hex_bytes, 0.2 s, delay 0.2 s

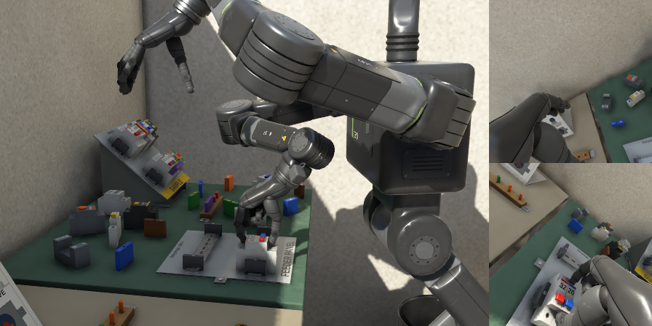R 29 386 936, 0 100 2, -98 -1 19, 29, tips 14 15 124, 16 74 126, 6 45 63, -10 43 56, -22 41 51. L -160 70 897, 0 100 0, 100 0 5, 96, tips 15 12 123, 21 -106 124, 4 -106 125, -13 -107 122, -28 -104 102. Base. Camera 458, 0 23 97, 100 -1 0

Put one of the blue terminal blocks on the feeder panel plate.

80D8886CC8027FA7488538077A08008008778008007F184B8017E38317FB7EA82C800800800800800800000800800800800800800800800800800800800800800800800800800
